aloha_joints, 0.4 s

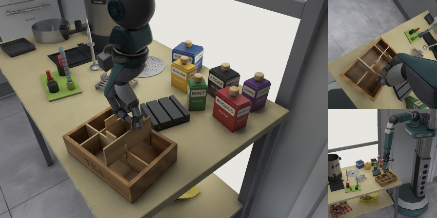R joints -28 78 94 1 7, 427 214 109, -47 -16 -87, 81 31 -50, 0, tips 15 43 124, 19 53 108, 6 44 68. Torso joints 935. Camera 37 368 473, 68 -39 -62, -50 -87 -1
[-0.483, 1.363, 1.639, 0.012, 0.122, 0.00, 0.015, 0.043, 0.124, 0.019, 0.053, 0.108, 0.006, 0.044, 0.068, 0.935]

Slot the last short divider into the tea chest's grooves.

[-0.480, 1.391, 1.591, 0.032, 0.120, 0.00, 0.018, 0.057, 0.117, 0.020, 0.049, 0.107, 0.006, 0.044, 0.068, 0.935]
